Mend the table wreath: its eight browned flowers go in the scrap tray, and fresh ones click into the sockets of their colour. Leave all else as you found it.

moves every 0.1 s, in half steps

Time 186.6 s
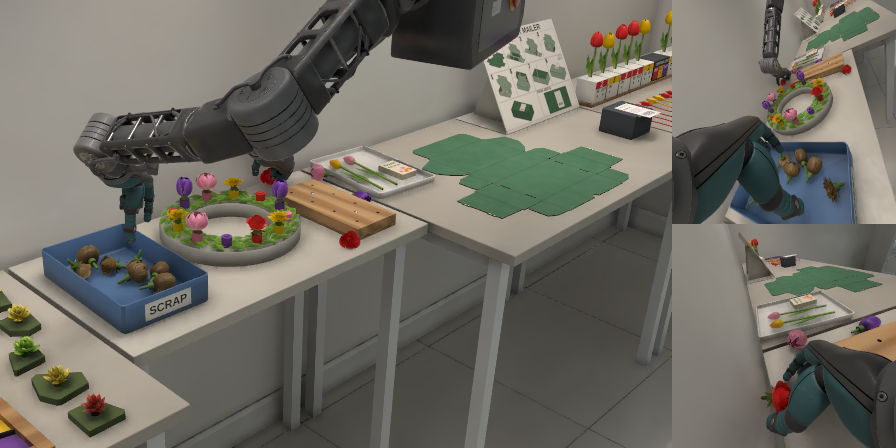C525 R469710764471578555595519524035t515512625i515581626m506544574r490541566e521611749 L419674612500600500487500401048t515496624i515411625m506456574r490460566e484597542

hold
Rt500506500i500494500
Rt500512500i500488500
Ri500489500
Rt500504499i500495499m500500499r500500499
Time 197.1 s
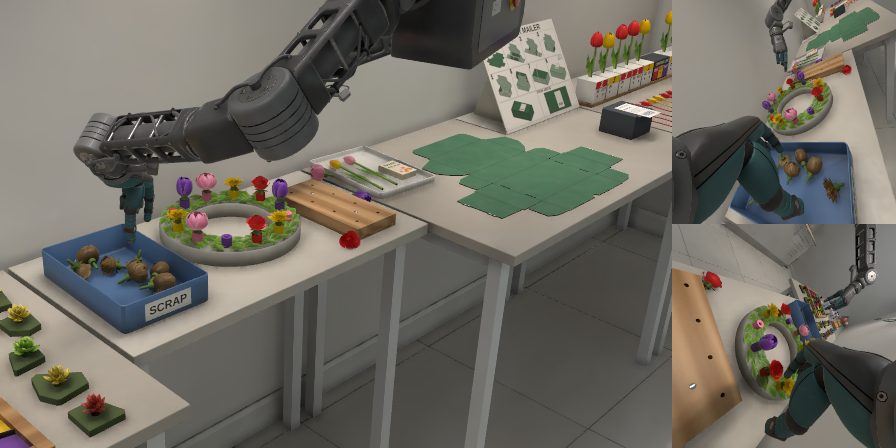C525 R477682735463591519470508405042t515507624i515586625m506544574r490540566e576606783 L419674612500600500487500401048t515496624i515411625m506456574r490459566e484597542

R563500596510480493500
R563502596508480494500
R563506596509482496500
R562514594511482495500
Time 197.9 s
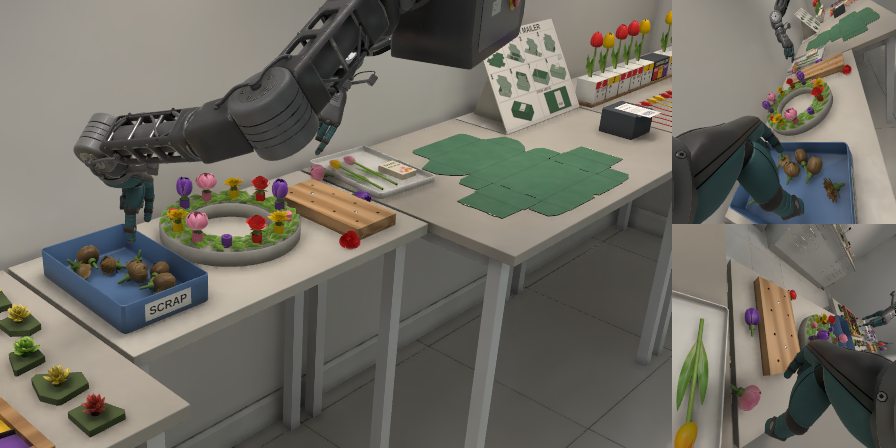C525 R500691770465591521498521402042t515507624i515586625m506544574r490540566e589593789 L420674612500600500487500401048t515496624i515411625m506456574r490459566e484597542

R506564508505488497500
R500534500504494498500
hold
hold
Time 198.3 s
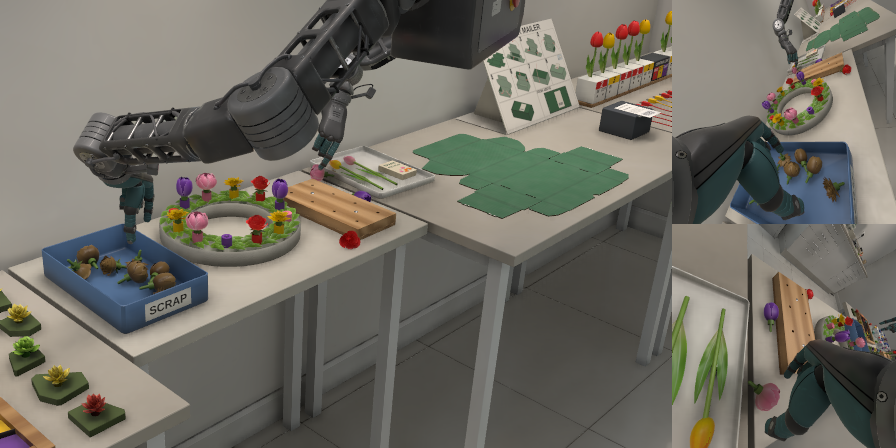C525 R500699771465591521503524403042t515507624i515586625m506544574r490540566e586598788 L419674612500600500487500401048t515496624i515411625m506456574r490459566e484597542

hold
hold
hold
R496526500t500503500i500497500
R491550500t500507500i500493500m500500497r500500498e476528487
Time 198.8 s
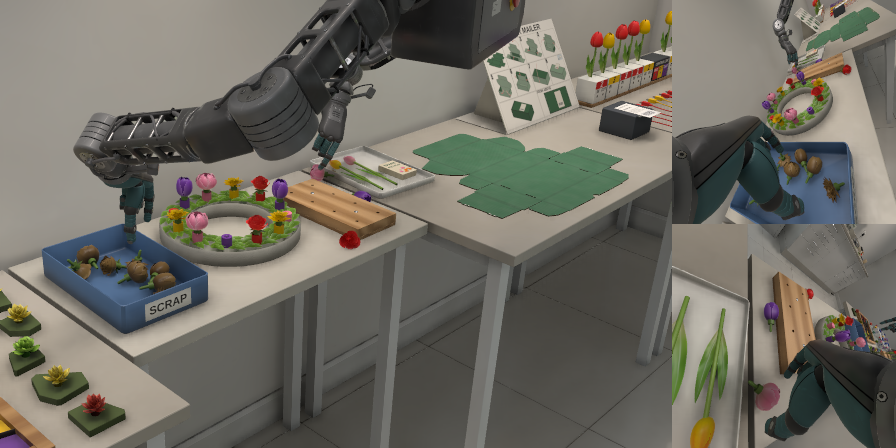C525 R500701772465591521503524403042t515508624i515586625m506544574r490540566e585599787 L420674612500600500487500401048t515496624i515411625m506456574r490459566e484597542

R490558498t500502500i500498500m500500499r499500500e472532485
R490542503t500506500i500494500m500500498r500500499
R495524504t500499500i500501500m500500502r500500501
hold
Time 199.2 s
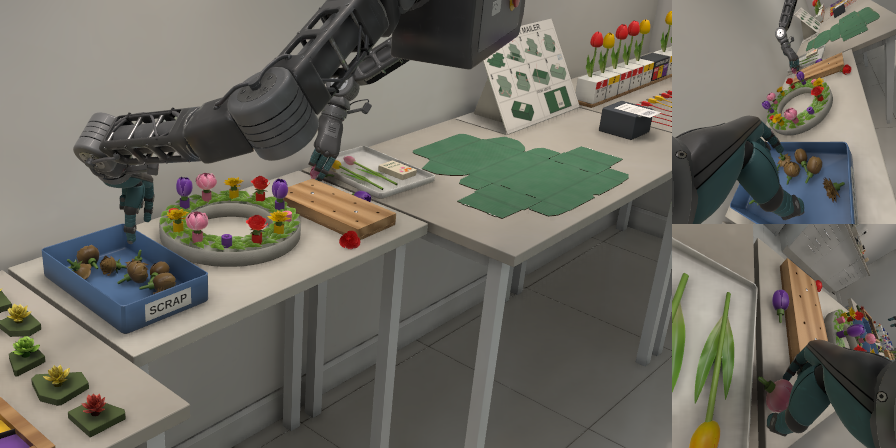C525 R498710771465591521503524403033t515513624i515580625m506544573r490540565e581604784 L419674612500600500487500401048t515496624i515411625m506456574r490460566e484597542

Ri500503500
hold
hold
Rt500512500i500488500
Rt500505500i500496500m500500499
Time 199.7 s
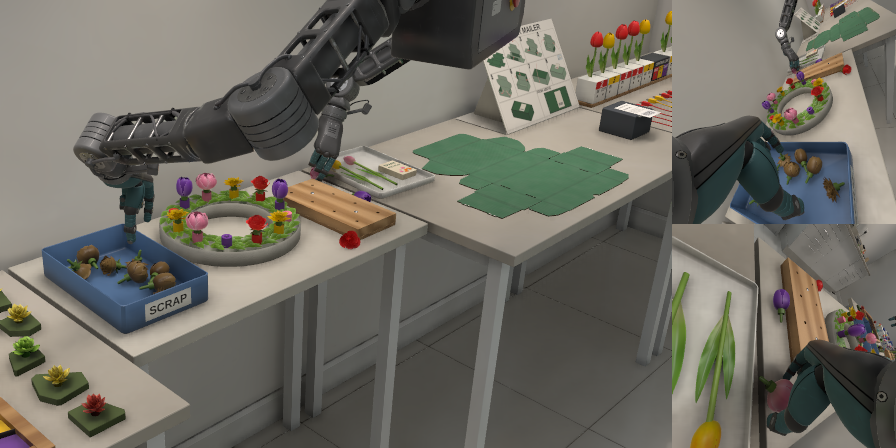C525 R498710772465591521503524403029t515516625i515577626m506544574r490540566e581604784 L419674612500600500487500401048t515496624i515411625m506456574r490460566e484597542

Rt500504500i500497500m500500499
Rt500503500i500495500m501500500
Ri500495500m500500501
Rt500504500i500495500
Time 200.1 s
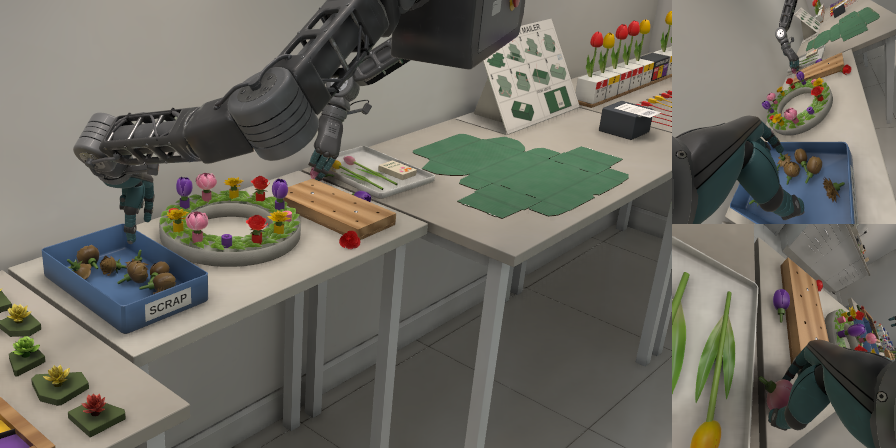C525 R498710772465591521503524403025t515519625i515574626m506543574r490540566e581604784 L419674612500600500487500401048t515496624i515411625m506456574r490459566e484597542

Rt500502499
Rt500507499i501492499m500500498r500500499
Rt501512498i502487497m500500497r500500497
Rt501513498i502487497m500500497
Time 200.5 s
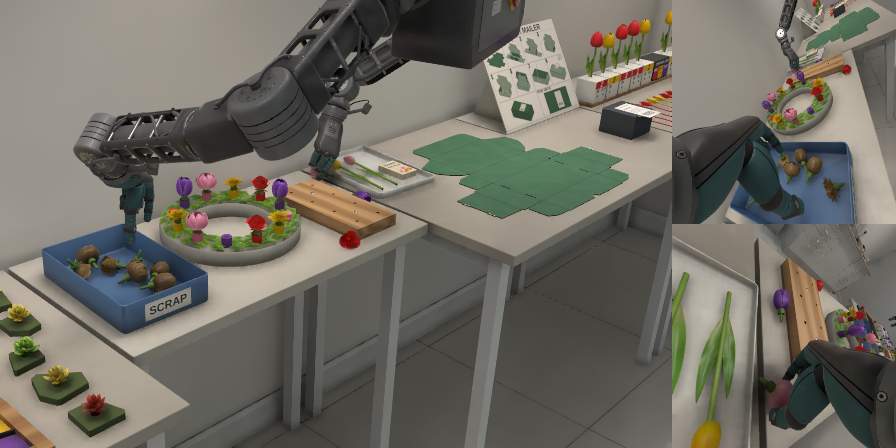C525 R498710772465591521503524403022t515520624i516572625m506543572r490540564e581604784 L419674612500600500487500401048t515496624i515411625m506456574r490459566e484597542

R500496500t501514498i502486497m500500497r500500497
R500490500i501487497m500500497r500500497
R500478500m500500497
R500468500m500500497r500500497
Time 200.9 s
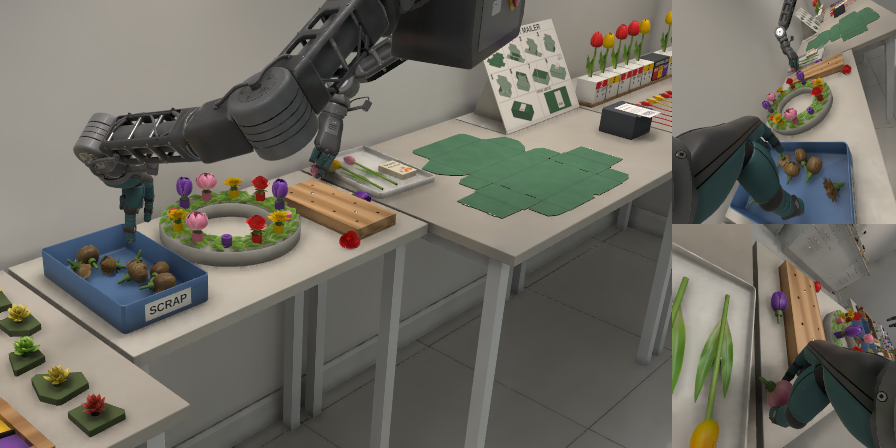C525 R499707772465591521503524403020t516522624i515571625m506544569r490540561e582603785 L419674612500600500487500401048t515496624i515411625m506456574r490459566e484597542

R500458500
R500452500t500511498i501488498m500500497r500501497
R499460498t500510498i501489498m500500497
R500478500t500509498i501491498m500500497r500501498
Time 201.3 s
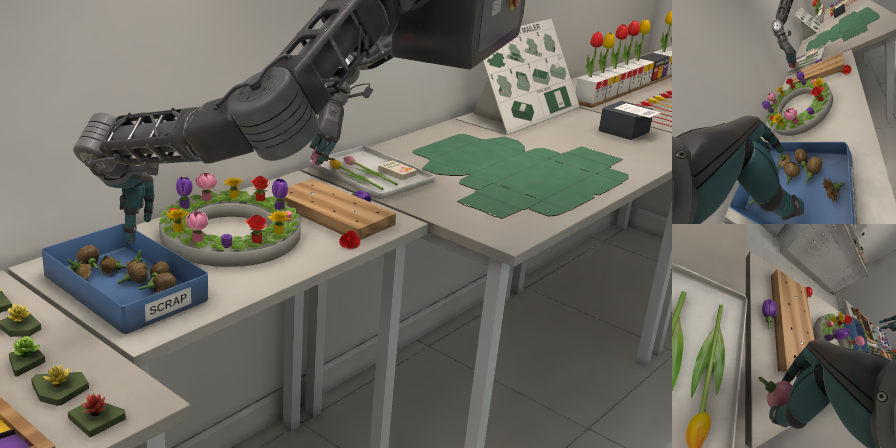C525 R499699771465591521503524403019t515522624i515570625m506544565r490541557e584598788 L419674612500600500487500401048t515496624i515411625m506456574r490459566e484597542

Rt500506499i501494499m500501498r500501499
Rt500504499i501496499r500501499
Rt500503499i501497499m500501501r500501501
R500500496498502501500t500502500i500498500m500500503r500500502
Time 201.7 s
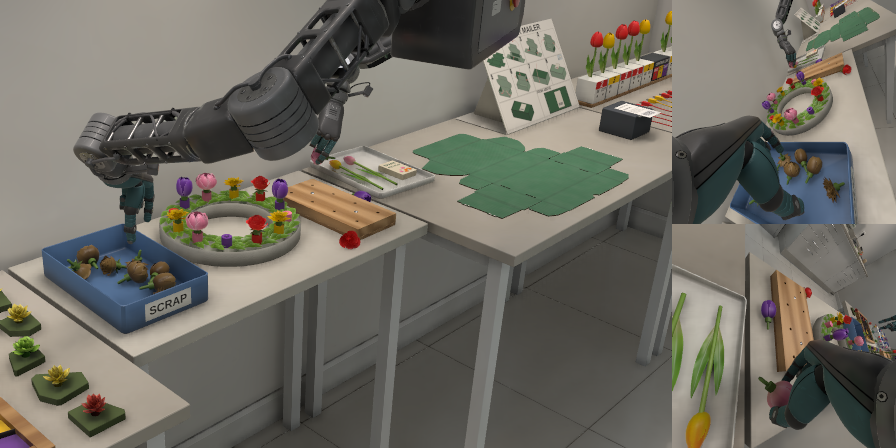C525 R499699772465591521503524403021t515521624i515570625m506545564r490542557e585598788 L419674612500600500487500401048t515496624i515411625m506456574r490459566e484597542

R499500471496508500500t500505499i500495499m500499503r500499503
R499498443491516500500t500510498i501491498r500499501
R498498414487522502500t501512498i502489498m500500499r500500499
R500496400485526501500i502488498m500501498r500501498
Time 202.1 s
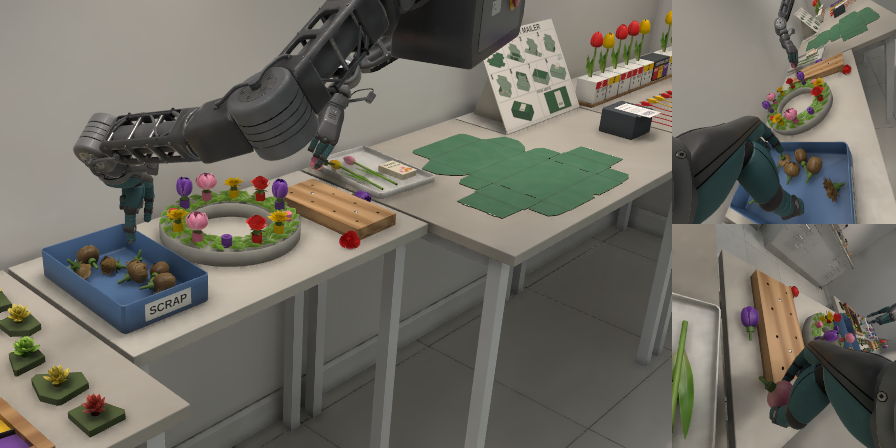C525 R498698759467592519492518402020t515522624i515570625m506544566r490542558e586599787 L419674612500600500487500401048t515496624i515411625m506456574r490459566e484597542

R501496393485528501500t500512498r500501498
R500496391483528502500t500511498m500501498
R500498391483528502500t500508498i500492498r500501499
R498500396482528500500t500506499i500494499
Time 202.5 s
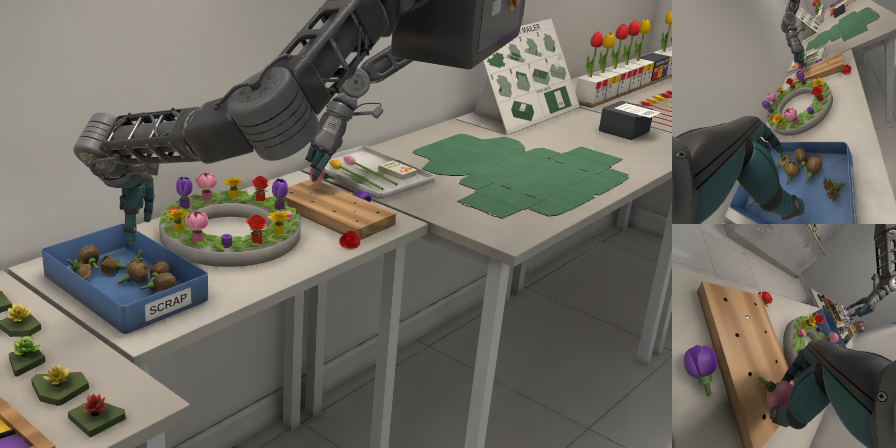C525 R499697737470594515472507404020t515522624i515570625m506545563r490543556e587603785 L419674612500600500487500401048t515496624i515411625m506456574r490459566e484597542

R499518420485524501500t500504499i500496499m500499501r500500501e497534479
R500534449487520500500t500503500i500497500m500499502r500499502
R502530477493512499500t500502500i500498500m500499504r500498503
Rt500502500m500499504r500498504
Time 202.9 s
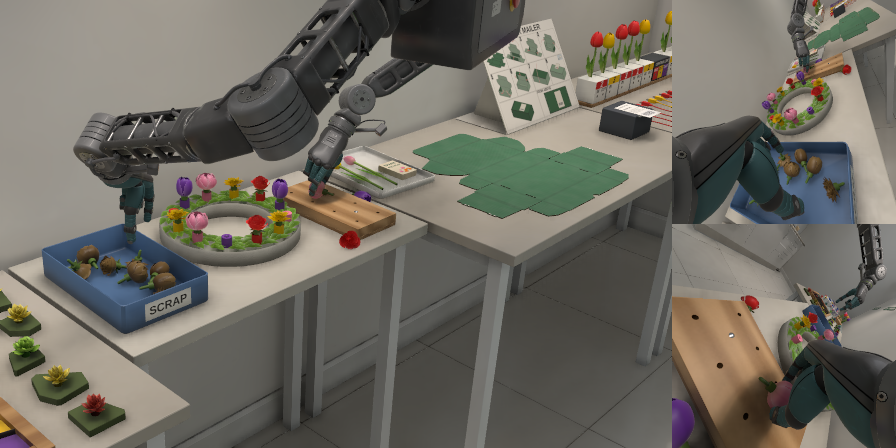C525 R499702728472595512461500408021t515521624i514571626m506544566r490542559e587609781 L419674612500600500487500401048t515496624i515411625m506456574r490459566e484597542

R500502500t501501500m500500504
Ri501498500m500500503r500500503
Rm500500503r500500502
Rt500501500i500499500m500500501r500500501
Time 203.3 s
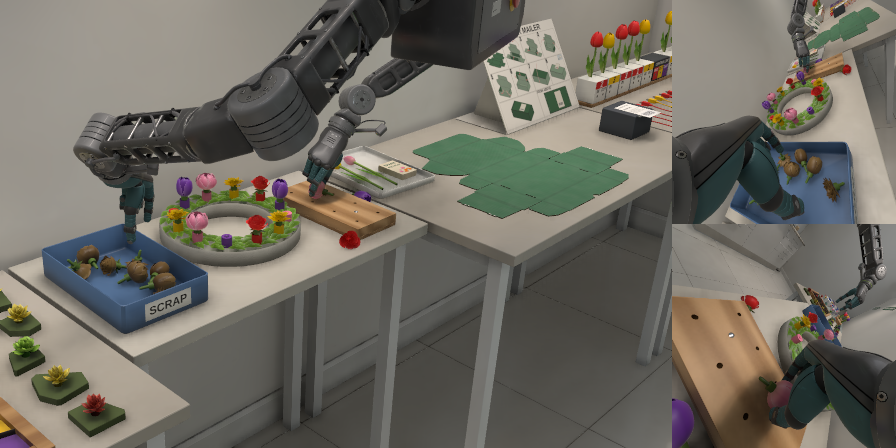C525 R499702728472595512461500408021t515521625i515571626m506543570r490541562e587609781 L419674612500600500487500401048t515496624i515411625m506456574r490459566e484597542

R500500500i499500500m500500498r500500499
R500498500t500498500i500502500m500500498
Rt500496500i500504500
Rt500489499i500511499m500500501r500500501
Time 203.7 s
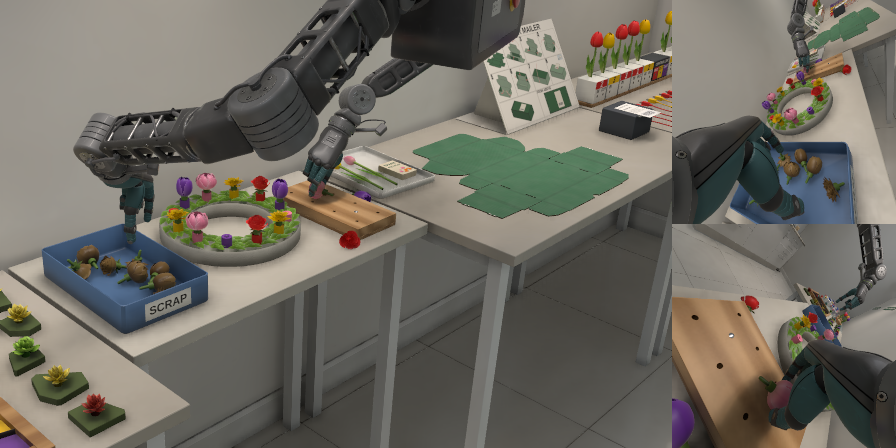C525 R499702728472595512461500408026t515518625i515575626m506543568r490541561e587609781 L419674612500600500487500401048t515496624i515411625m506456574r490459566e484597542

Rt500487500i500514500m500500503r500499503
Rt500491500i500510500m500500504r500499504
Rm500500504
hold
Rr500500501
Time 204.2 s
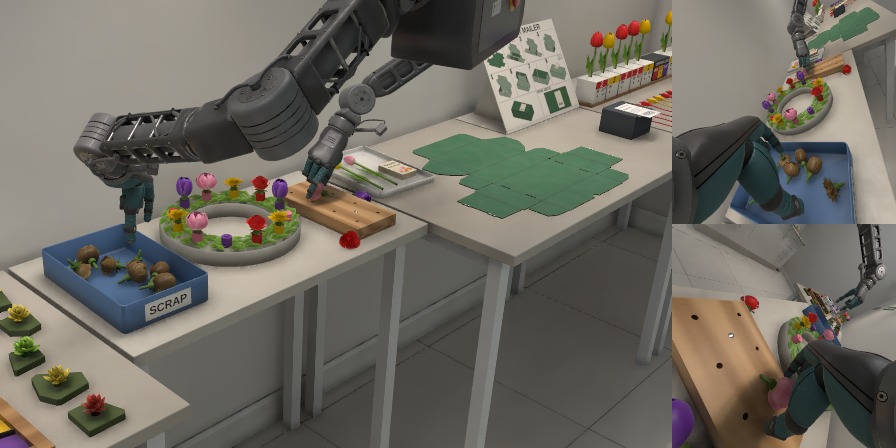C525 R499702728472595512461500408043t515507624i515586626m506543573r490540565e587609781 L419674612500600500487500401048t515496624i515411625m506456574r490460566e484597542

R500498500m500500501
R500494500
R500482500499502498500
R498466501496502493500
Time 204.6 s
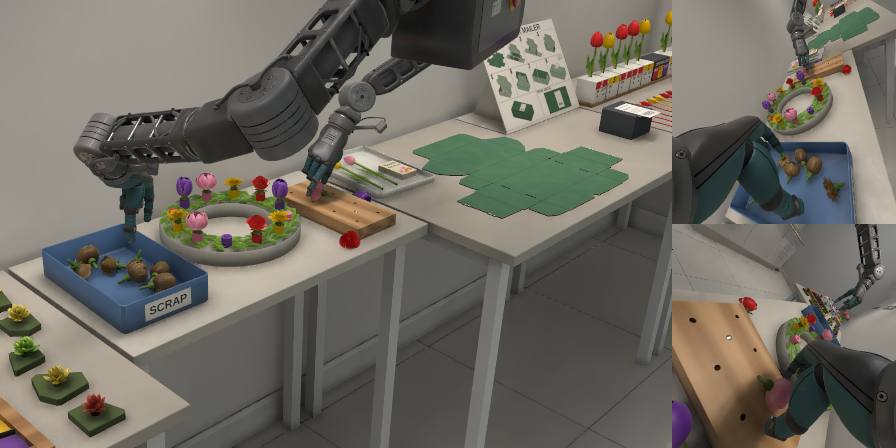C525 R499700728473596512461500408043t515507624i515586626m506543574r490540566e587608781 L419674612500600500487500401048t515496624i515411625m506456574r490459566e484597542

R496462502494500483500
R494470505489500472500
R490480503486500467500
R487486502484500463500
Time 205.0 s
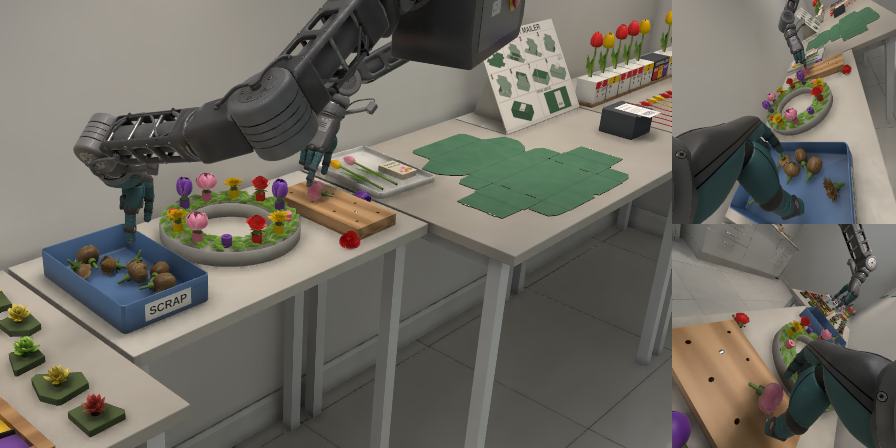C525 R498694728491600504461501408043t515507624i515586626m506543574r490540566e583606783 L419674612500600500487500401048t515496624i515411625m506456574r490459566e484597542

R487486504484500463500
R487486504482500464500
R487488504484500463500
R487490504484500463500
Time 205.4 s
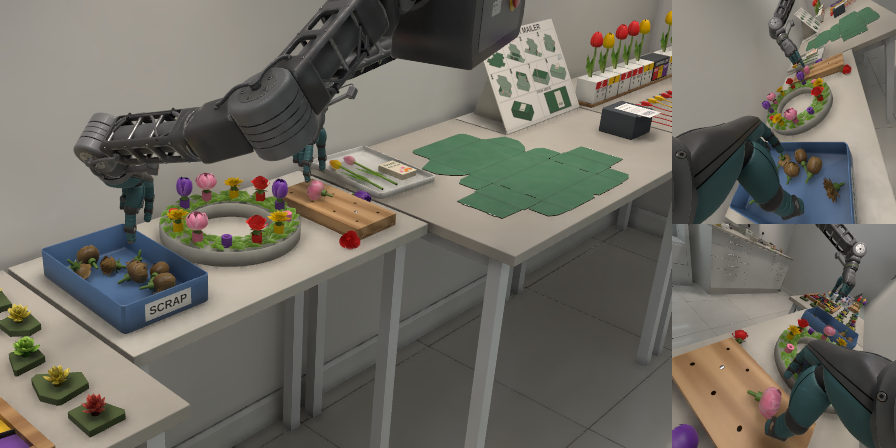C525 R497692729517598493461500408043t515507624i515586626m506543574r490540566e574609781 L420674612500600500487500401048t515496624i515411625m506456574r490459566e484597542

R487494504485500465500
R488504503485500465500
R494510501488500470500
hold
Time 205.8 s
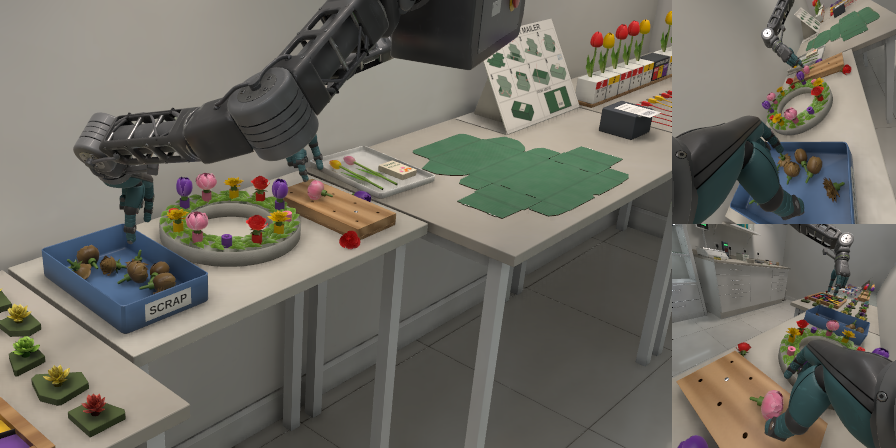C525 R495692729538591484461500408043t515507624i515586626m506543574r490540566e563612778 L419674612500600500487500401048t515496624i515411625m506456574r490459566e484597542

hold
hold
hold
R504526498499500498500t500504500i500498500
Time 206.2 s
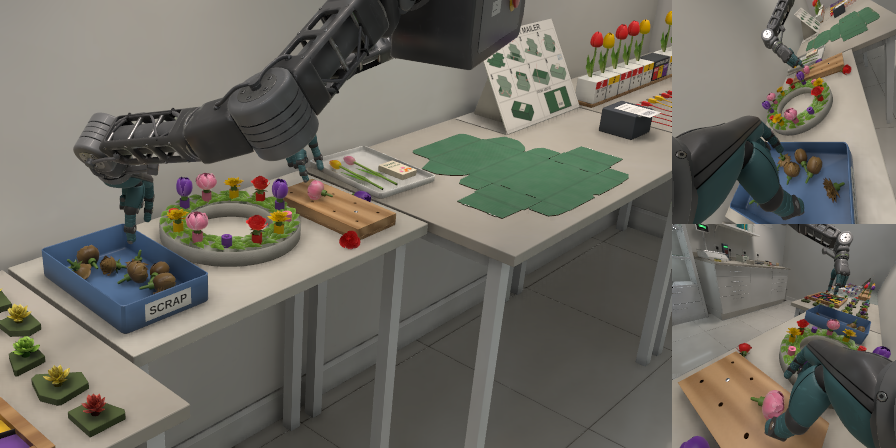C525 R496692729538591484461500408043t515507624i515586626m506543574r490540566e563613777 L419674612500600500487500401048t515496624i515411625m506456574r490460566e484597542

R508548494498498496500
R512554492i500498500
R508540494499498498500t500501500i501500500
R504522500t501505500i501495500m500500499r500500499
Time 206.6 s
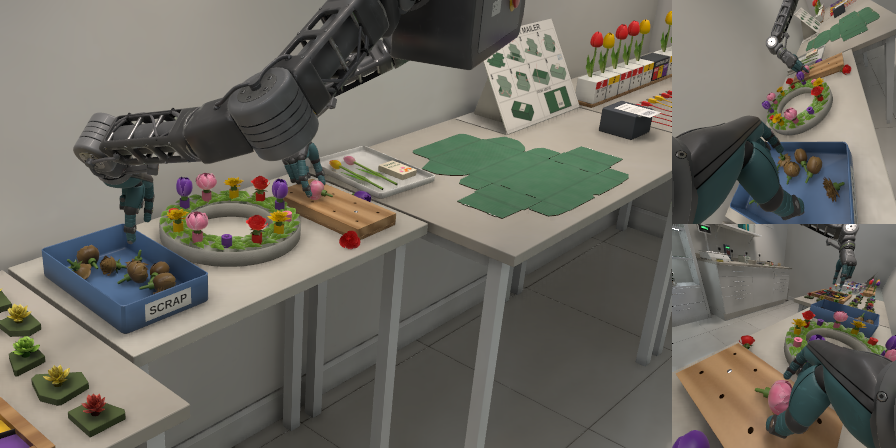C525 R498702728540590483462500407038t515511624i515584626m506543574r490540566e561616773 L419674612500600500487500401048t515496624i515411625m506456574r490460566e484597542

R500508500t500501500i500500499m500501500r500501500
Rt500506500i500495500m500500499r500500499
R500500500t500498500i500501500m500500501r500500501
hold
Rt500509500i500489500
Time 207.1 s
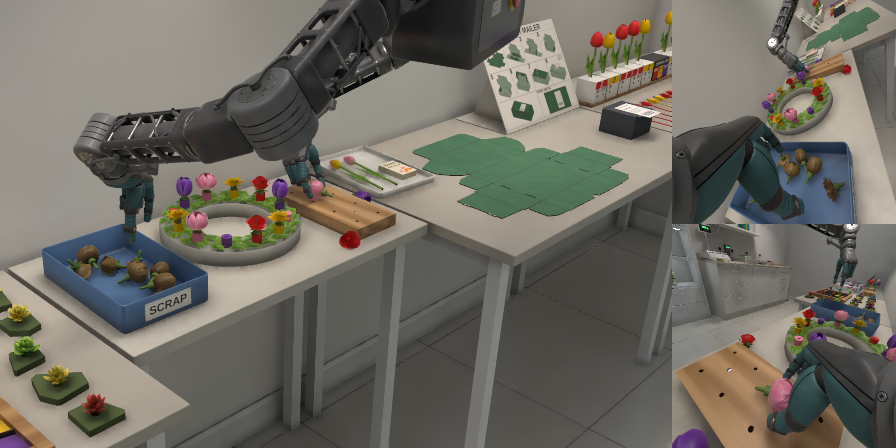C525 R498702728540590484462500407035t515513625i515582626m506543574r490540566e561617773 L419674612500600500487500401048t515496624i515411625m506456574r490459566e484597542

Ri500489500
Rt500511500i500488500
Rt500503499i500496499m500500499
Rt500509498i501489497m500500497r500500497
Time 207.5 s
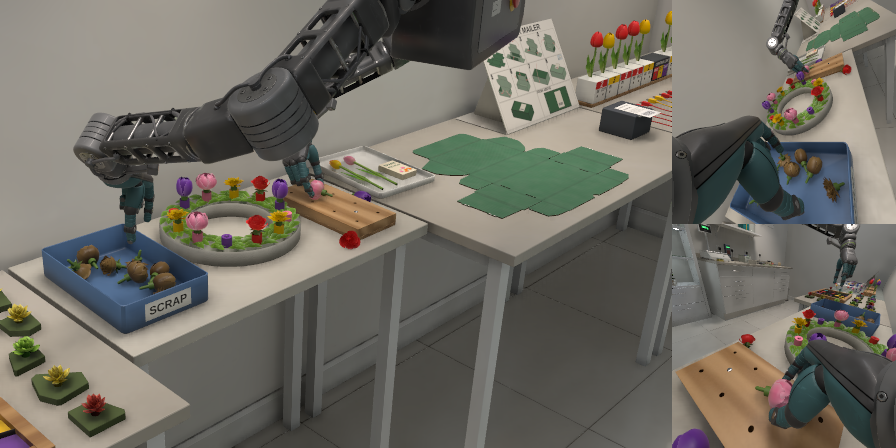C525 R498702728540590484462500407023t515520625i515573626m506543574r490540566e561617773 L419674612500600500487500401048t515496624i515411625m506456574r490460566e484597542

Rt501516496i502482495
R500496500t501518496m500500497r500500497
R500490500t501519496i502482496m500500497r500500497e500490509
R500478500m500500497r500500497
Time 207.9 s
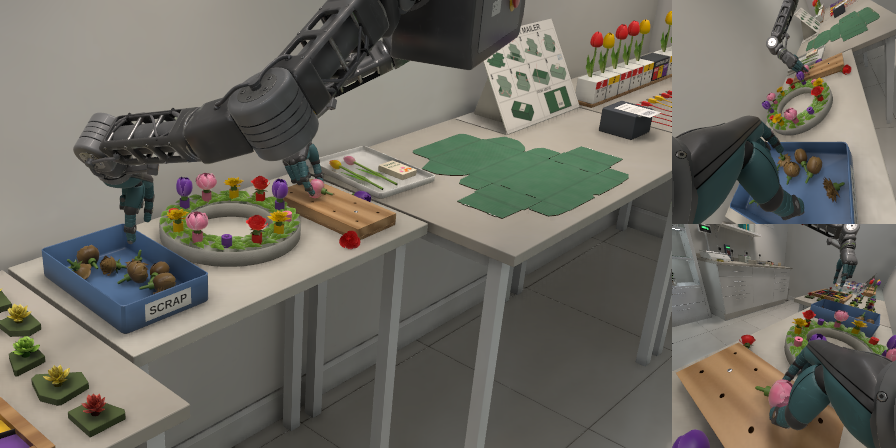C525 R498701727540590484462500407020t515522624i515570625m507544570r490540563e561616773 L419674612500600500487500401048t515496624i515411625m506456574r490460566e484597542

R498468501m500500497r500500497
R500458500t501518496m500500497r500501497
R500452500
R500460500m500500497r500501497
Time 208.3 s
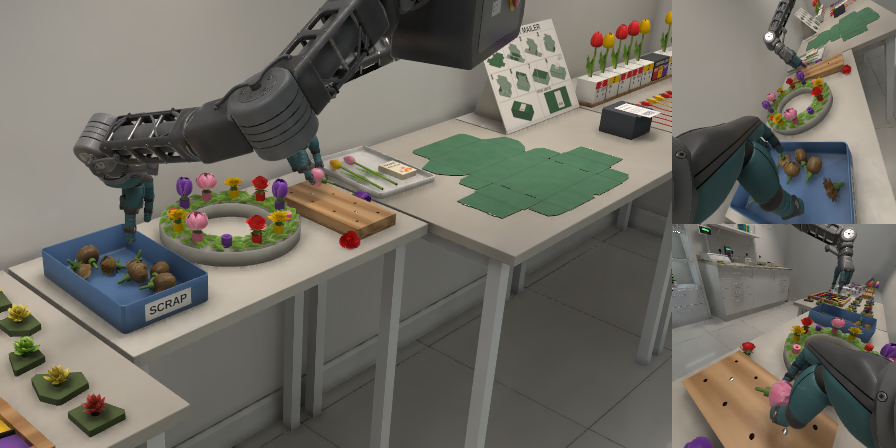C525 R498694728540590484462500407018t515523624i515569625m507544567r490541559e562613777 L419674612500600500487500401048t515496624i515411625m506456574r490460566e484597542

R500478500
hold
Rm500501498r500501499
hold
R499498498503502501500
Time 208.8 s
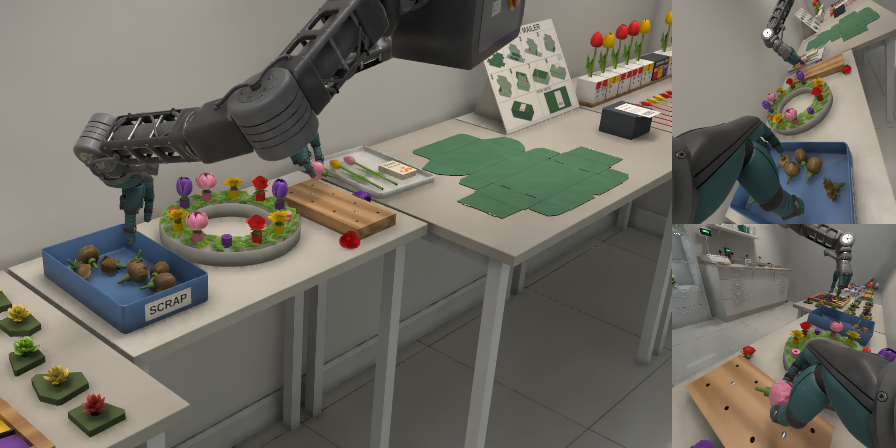C525 R498691728540590484462500407018t515523624i515568625m507544563r490542556e563612778 L419674612500600500487500401048t515496624i515411625m506456574r490459566e484597542

R501484497511508508500
R503468496521514516500
R503460492526518521500
R497462481527518523500
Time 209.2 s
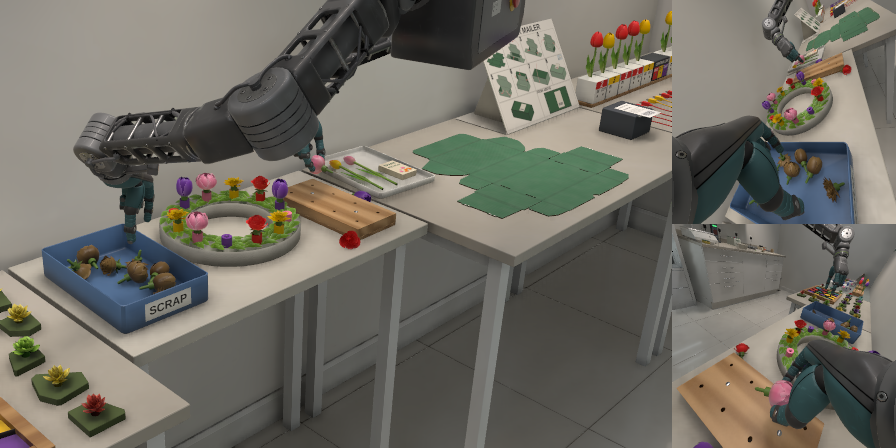C525 R497686727531595492454507411018t515523624i515568625m507545563r490542556e569608782 L420674612500600500487500401048t515496624i515411625m506456574r490460566e484597542

R494470470527518523500
R492478461527518523500
R491486458526518521500
R488490457526518521500
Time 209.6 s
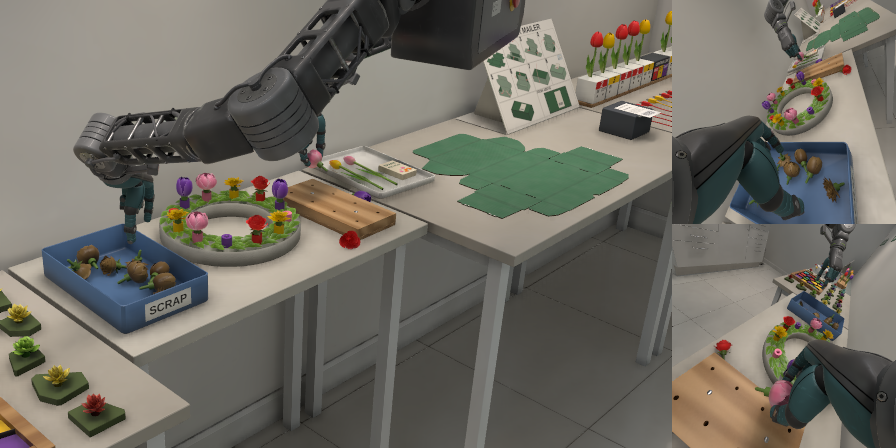C525 R495681721516599507442515420018t515523624i515568625m507545563r490542556e573606784 L420674612500600500487500401048t515496624i515411625m506456574r490460566e484597542

R487494455527518523500
R487496455527520523500
R487498455527520523500
R485500456527518523500
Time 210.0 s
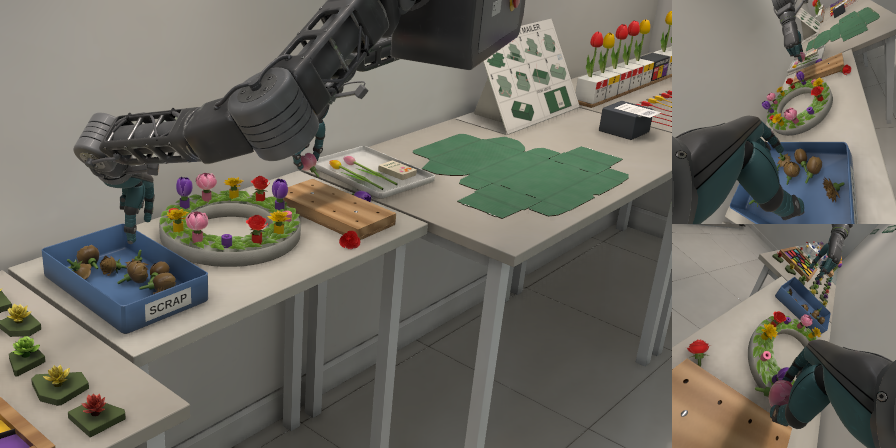C525 R492680713503597524429519432018t515524624i515568625m507545563r490542556e573613778 L419674612500600500487500401048t515496624i515411625m506456574r490460566e484597542

R485500456529518524500
R488502457529518524500
R487504455529518524500e480550441
R485506456527518523500
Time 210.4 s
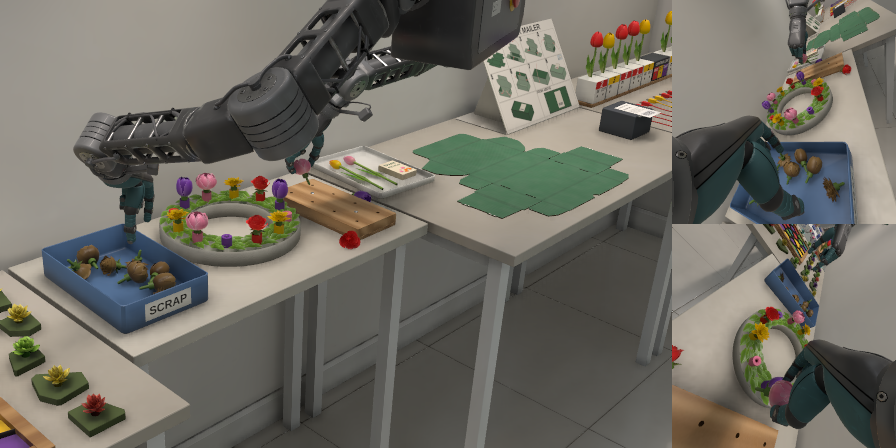C525 R489680705492590542418518445018t515524624i515568625m507545563r490542556e570623767 L419674612500600500487500401048t515496624i515411625m506456574r490459566e483597542

R483506457527520523500
R485508456528518522500
R485512456529518524500
R486514458529518524500
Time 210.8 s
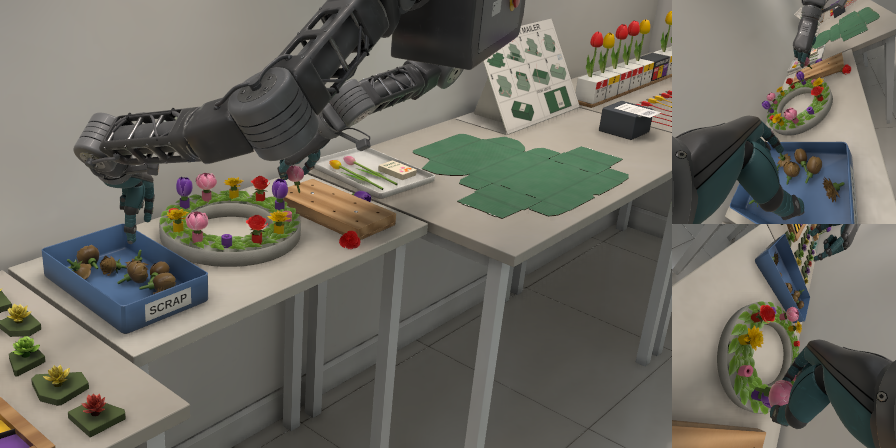C525 R486681697486579560409514460018t515524624i515568625m507545563r490542556e565632753 L419674612500600500487500401048t515496624i515411625m506456574r490460566e484597542

R488520461527518523500
R489528468527518523500
R492538479528518522500
R497540488526518521500
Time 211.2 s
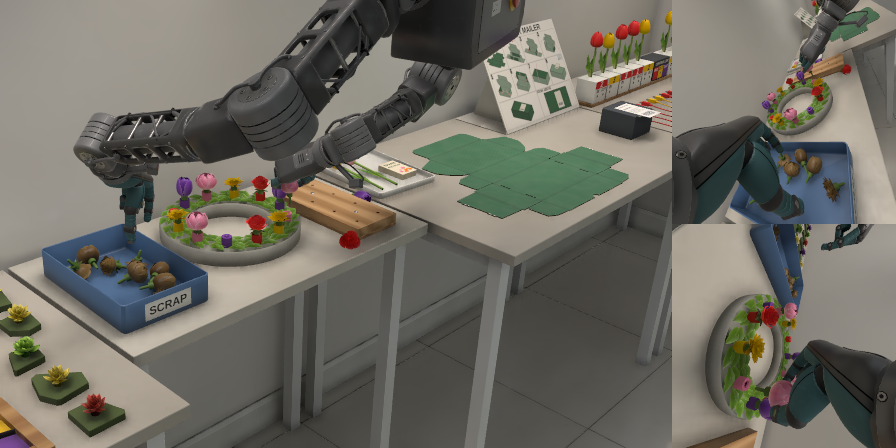C525 R483686691484564575403505475018t515523624i515568625m507545563r490542556e561638738 L419674612500600500487500401048t515496624i515411625m506456574r490459566e484597542

R500528496516512514500
hold
hold
hold
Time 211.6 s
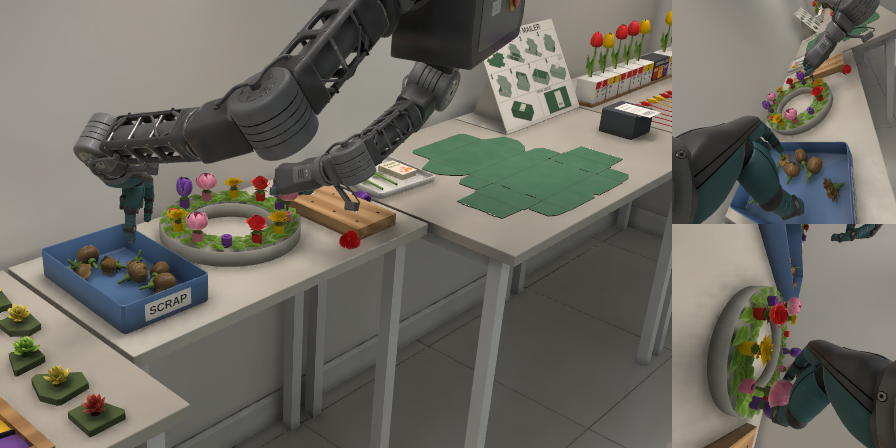C525 R483689690484557581402501480020t515522624i515570625m507545563r490542556e560639732 L419674612500600500487500401048t515496624i515411625m506456574r490459566e484597542

hold
R499500503499500498500
R498500505
R498506505499500498500
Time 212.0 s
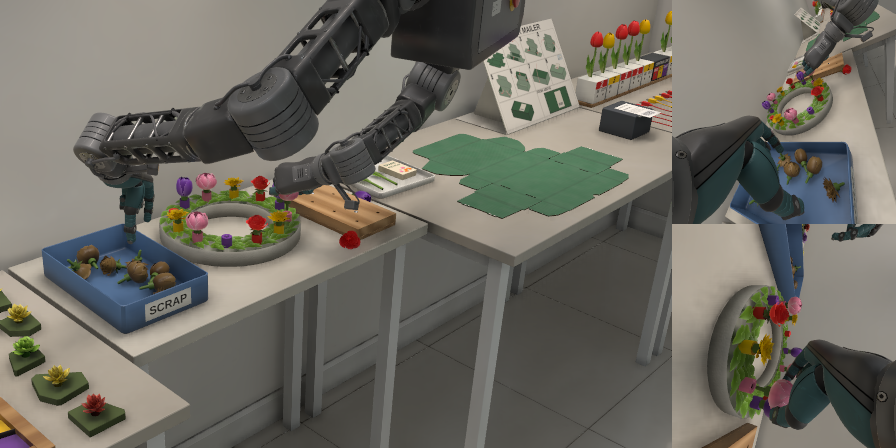C525 R483689691484558580402501480022t515521624i515571625m507545563r490542556e560639733 L419674612500600500487500401048t515496624i515411625m506456574r490459566e484597542

R499512503
R500518500e493498499
R500520500
R498522501
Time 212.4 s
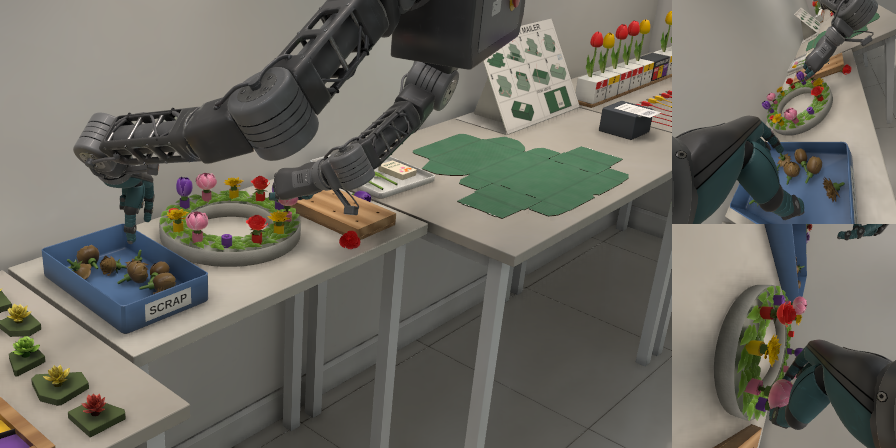C525 R483693691485558580402502480022t515521625i515571625m507545563r490542556e559638733 L419674612500600500487500401048t515496624i515411625m506456574r490459566e484597542

R500520500
R502518499
R503514501
R504514505
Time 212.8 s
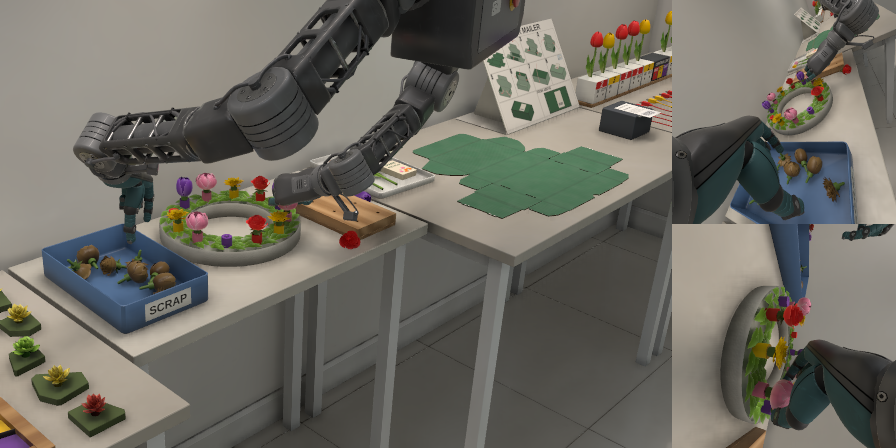C525 R483696690484558580402501480022t512521624i514572625m507545563r490542556e559639731 L419674612500600500487500401048t515496624i515411625m506456574r490459566e484597542

R505516506
Rt506519495r500501500
hold
R505508506
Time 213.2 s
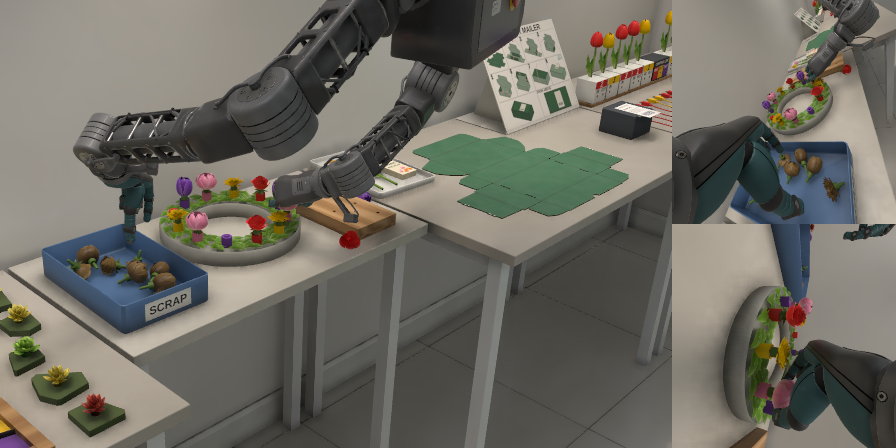C525 R483696690484558580402501480022t512521624i514572625m507545563r490543556e559639731 L419674612500600500487500401048t515496624i515411625m506456574r490459566e484597542

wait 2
R504506503t504509499i502490498
R501504502t500499500i500499500
R500502500t500498500i500502500
Rt500496500i500504500
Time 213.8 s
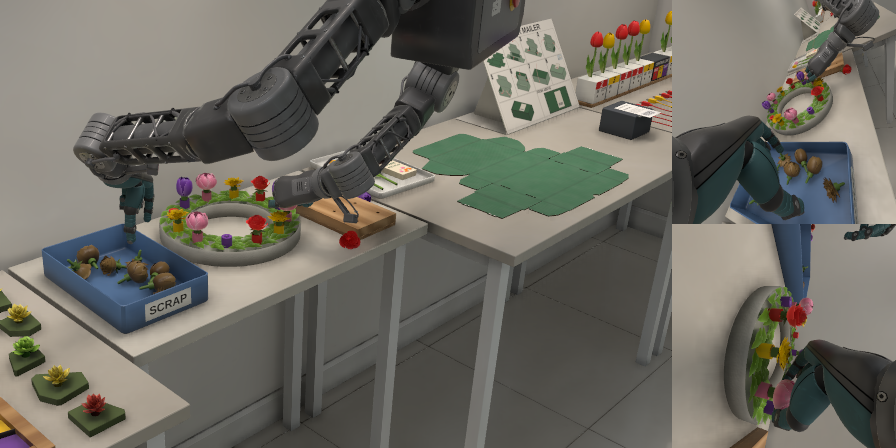C525 R483697690484558580402502480024t511520624i514573626m507545563r490543556e559639731 L419674612500600500487500401048t515496624i515411625m506456574r490460566e484597542

R501498502t501491500i500509500m500499503r500499502
R501490502t502492501m500500506r500498506
R500462500499496498500t503496501i501505500m500499507r500497507
R504438505499492498500i501501500m500500506r500498506
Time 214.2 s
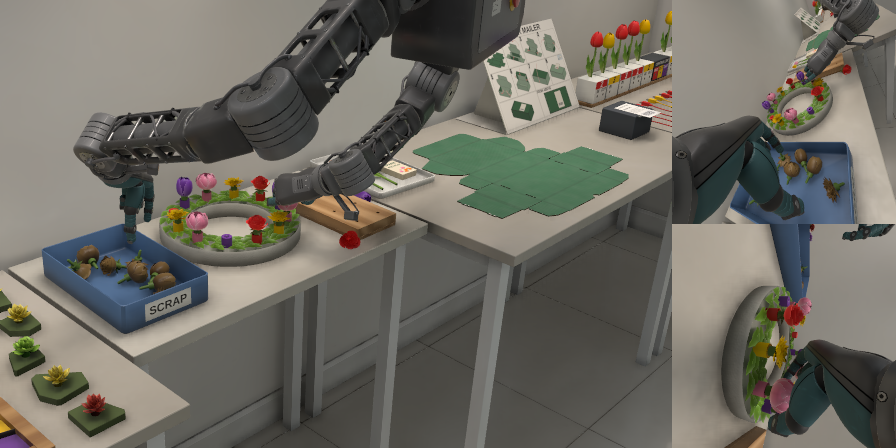C525 R483694690484558580402502479036t513512624i514582626m507544569r490541561e560639732 L419674612500600500487500401048t515496624i515411625m506456574r490460566e484597542

R530438530496480497500m500500505r500499504
R560456560493468495500e554466625
R582476582492462493500r500500502e571444650
R586490589492460493500m500500501e577424647
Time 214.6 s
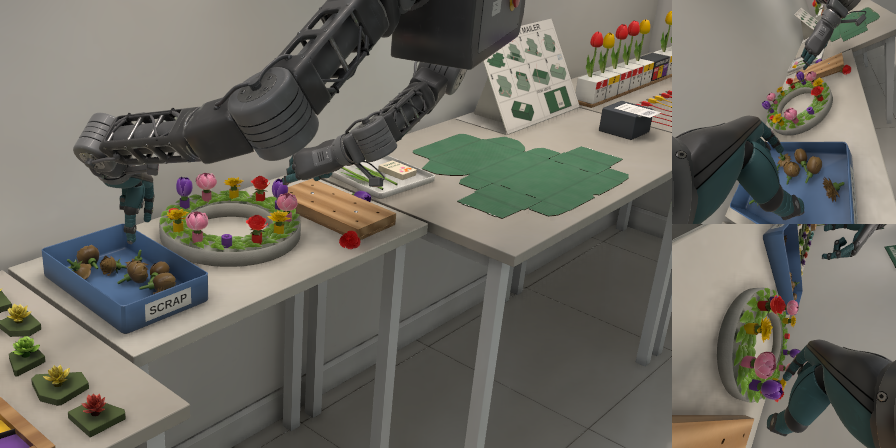C525 R493684700471562573408504461035t514512625i515582626m507544573r490540565e569632754 L420674612500600501487500401048t515496624i515411625m506456574r490459566e484597542

R587498587490460494500e582408636
R588500588490460494500e583390624
R587500591492462493500
R587502591493462495500
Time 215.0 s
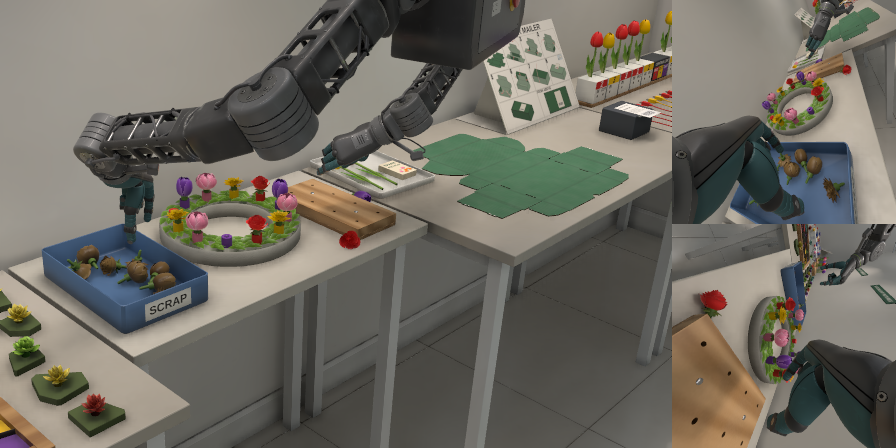C525 R509684717456568559423504437035t514512625i515582626m507544574r490540566e585611779 L419674612500600501487500401048t515496624i515411625m506456574r490459566e484597542

R586508589491462495500
R585516587490460494500
R574534579492462493500
R565552569492462493500
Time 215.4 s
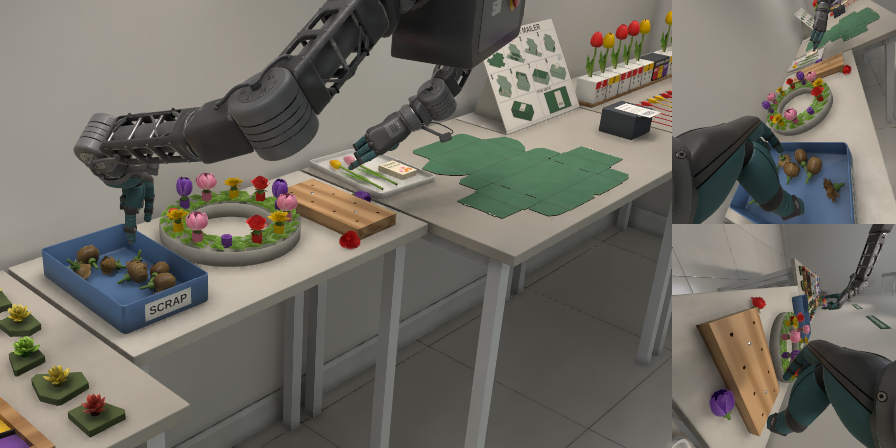C525 R525687733445572541443502418035t514512625i515582626m507544574r490540566e600587789 L420674612500600501487500401048t515496624i515411625m506456574r490459566e484597542

R544570545492466493500
R525578528494470492500
R504558509496480495500
R499526503
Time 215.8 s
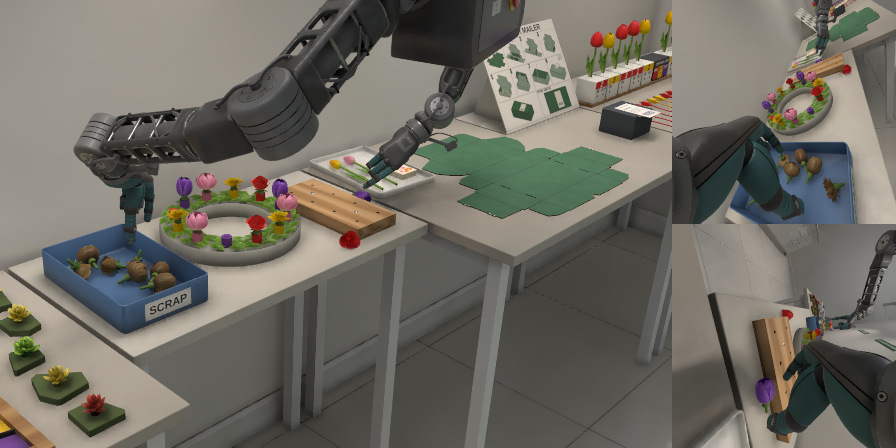C525 R531701739441576526461501408035t514512625i515582626m507544574r490540566e600588789 L419674612500600500487500401048t515496624i515411625m506456574r490459566e484597542

hold
hold
hold
hold
